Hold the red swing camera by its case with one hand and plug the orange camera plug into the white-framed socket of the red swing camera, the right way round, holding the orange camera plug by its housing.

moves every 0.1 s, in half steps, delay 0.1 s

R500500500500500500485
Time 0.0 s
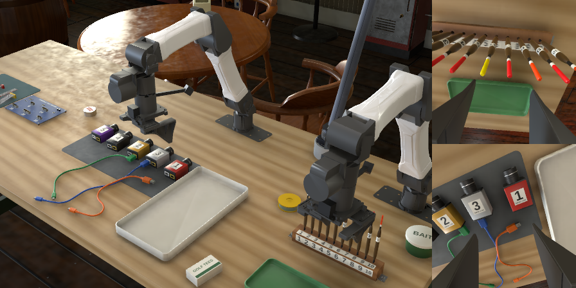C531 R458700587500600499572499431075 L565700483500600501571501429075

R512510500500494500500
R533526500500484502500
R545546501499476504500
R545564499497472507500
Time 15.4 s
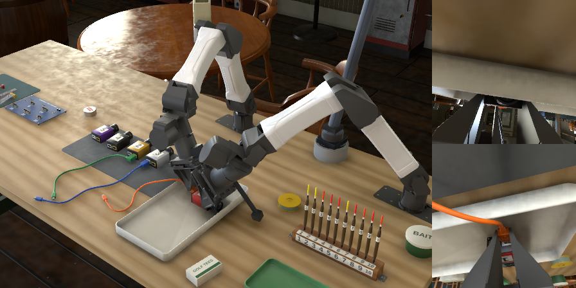C531 R479725557531591474558503581015 L491728543450572548435505425044

R494496499501504504500
hold
hold
R498498498495502497500
R498500500490500490500
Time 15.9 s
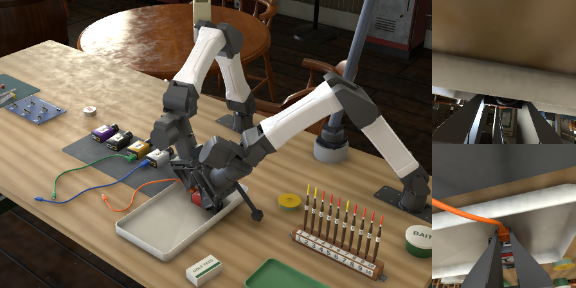C531 R479725557530592474559503581015 L491728543450572548435505425044

R500502500487498484500
R504500497484496481500
R505498493485494485500
R507498493489494488500
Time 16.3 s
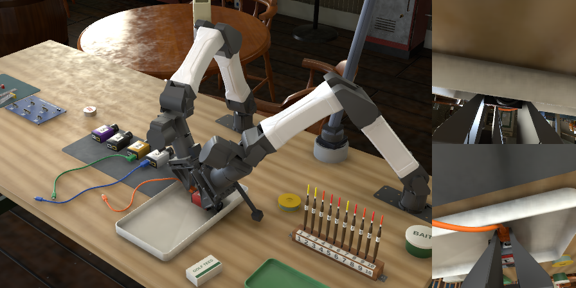C531 R478726558535589470560503580015 L491728543450572548435505425044

hold
hold
hold
hold
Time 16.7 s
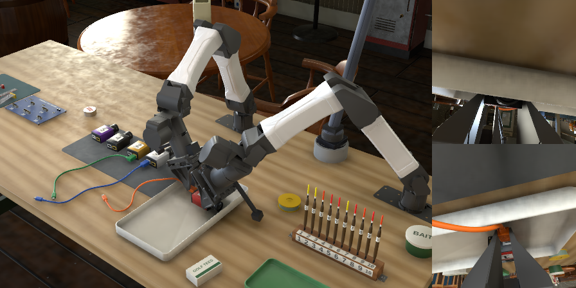C531 R479726558538587468559503580015 L491728543450572548435505425044

R506500497
R508502498499498496500
R507504497
R507504495
R509504492 L496500503500502502500
R512502489497500496500 L491496504501502504500
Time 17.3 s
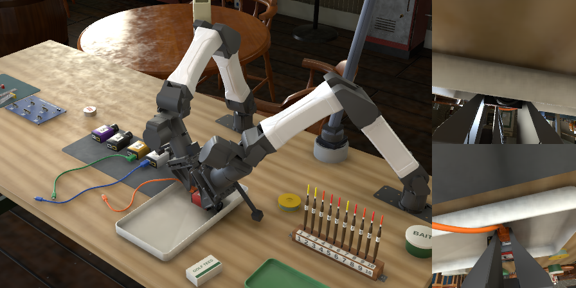C531 R479726557539586469559503581015 L491728543450572548435505425044

R518500486495500493500 L483492507502504508500
R521498484492500491500 L477488509504504511500
R521498482 L475488507503504514500
hold
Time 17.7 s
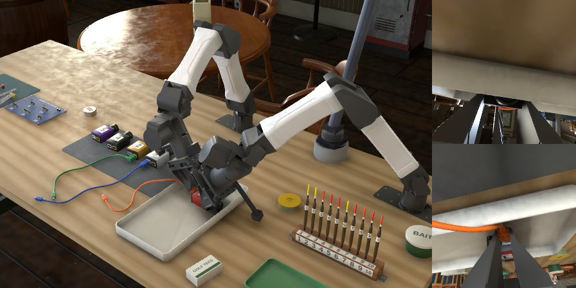C531 R480726557540586468559503581015 L491728544450572549434505425044

R519498484
hold
R519496484492498489500 L475488507
R526492477489496488500 L470482512505506517500
R537486468484494483500 L461476518506508521500
R551480459479492478500 L450462526508510529500
R565474455476490470500 L439448532509512537500
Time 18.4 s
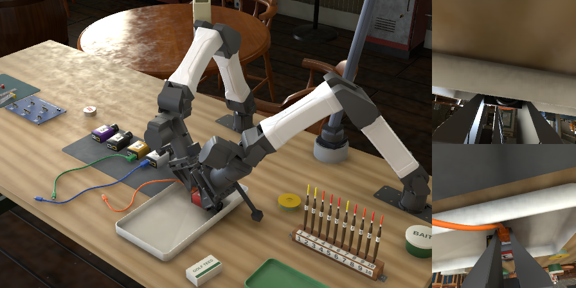C531 R481726556540586468559503581015 L491728544450572549434505425044

R577468446470488463500 L426434537511516545500
R590462440466486454500 L412420542512518553500
R603454433461484446500 L402408550514520562500
R614450427458482441500 L391398556515522568500
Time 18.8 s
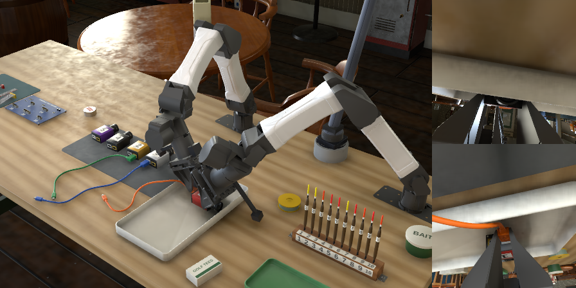C531 R482726555540586468558504582015 L491727544450571549434505425044

R613450429458484443500 L389398556515524568500
R611450430461486445500 L390398554
R609448430461486446500
R607450430 L390398552516522570500
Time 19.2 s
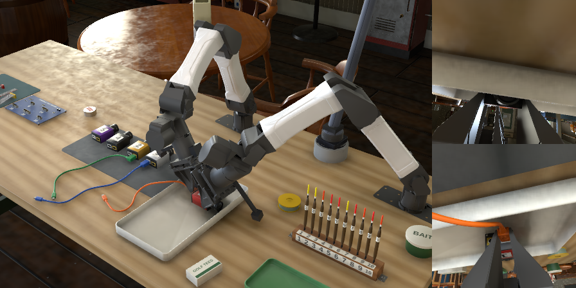C531 R483725554542585468557504582015 L491727545451571549433505426044

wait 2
R581460445469488457500 L408418542513518559500
R557470458477492468500 L428440530511514545500
R535480473486496478500 L450462518506508529500
R516490489492500489500 L473484505503504516500
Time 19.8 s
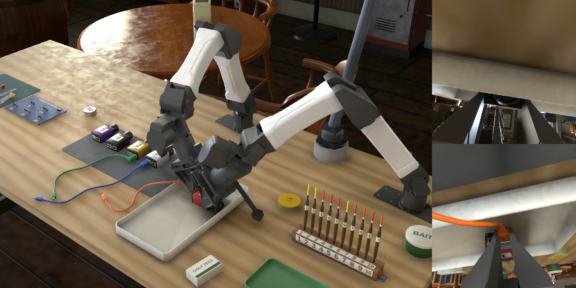C531 R483725554541586468557503582015 L491727544451572549434505425044

R496498503500502498500 L497504493500500502500
R480506514505506507500 L517520482498496490500
R479506516508506509500 L519522482498496488500
R482506514505504507500 L518520486498496490500
R497502505503502504500 L508512498499498496500
R508498498500500498500 L501506504500500502500
R509498496 L497504507
